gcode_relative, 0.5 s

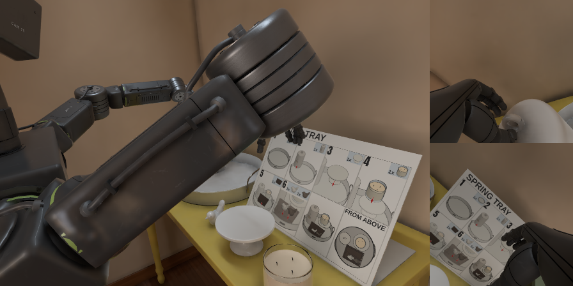R 568 -29 286, 0 0 -100, 100 0 0, 81, tips 13 -10 103, 18 89 104, 3 90 105, -11 90 102, -24 88 86. L 677 522 243, 27 15 -95, -83 -46 -31, 31, tips 13 -18 105, 18 -60 105, 4 -61 105, -11 -61 102, -23 -63 92. Base. Camera 139 -509 517, 46 83 -32, 86 -51 -10

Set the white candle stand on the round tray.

T2 G91 G1 X-3.0 Y-0.6 Z16.1
